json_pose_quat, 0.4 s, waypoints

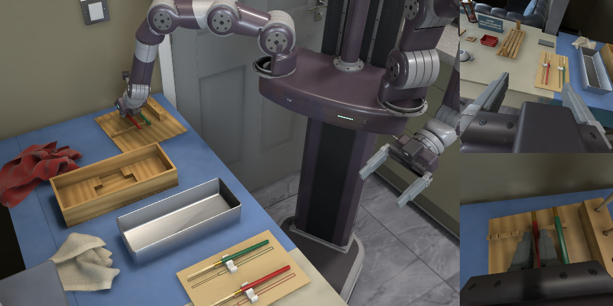R 192 -702 35, -26 -60 -76, -92 40 0, 16. L 382 230 277, 79 -39 -47, -44 -90 2, 94. Base. Camera 1156 295 971, -66 -38 -65, -50 86 0
{"right": {"position": [0.192, -0.702, 0.035], "rotation": [0.292, 0.513, -0.784, 0.192], "gripper": 0.016}, "left": {"position": [0.382, 0.230, 0.277], "rotation": [0.123, 0.836, -0.189, 0.501], "gripper": 0.094}, "base": [0.000, 0.000, 0.000]}

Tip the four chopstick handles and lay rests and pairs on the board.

{"right": {"position": [0.192, -0.702, 0.041], "rotation": [0.289, 0.516, -0.784, 0.189], "gripper": 0.000}, "left": {"position": [0.383, 0.231, 0.276], "rotation": [0.124, 0.836, -0.188, 0.501]}}
